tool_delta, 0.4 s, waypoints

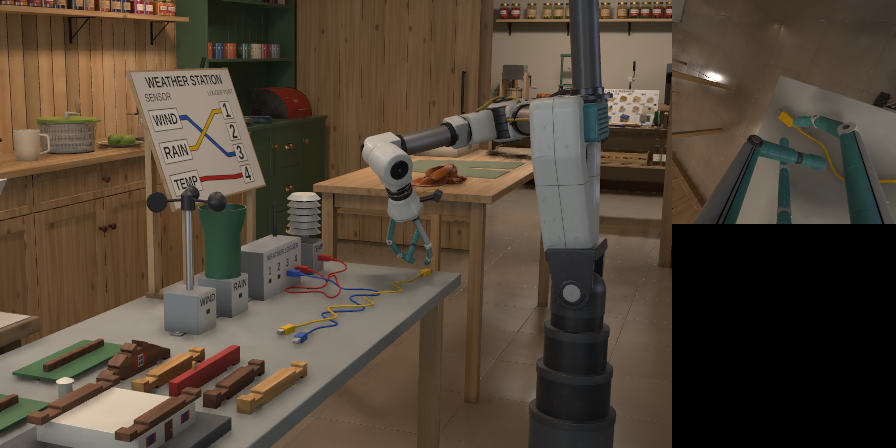R 211 494 2278, 29 84 46, -44 54 -71, 52, tips 0 53 154, 19 11 199, -19 11 200. Base. Camera 1305, 0 18 98, 100 -1 0

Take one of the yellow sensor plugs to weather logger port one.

R503496528500500501499t500500500i500500500m500500500 B500500500
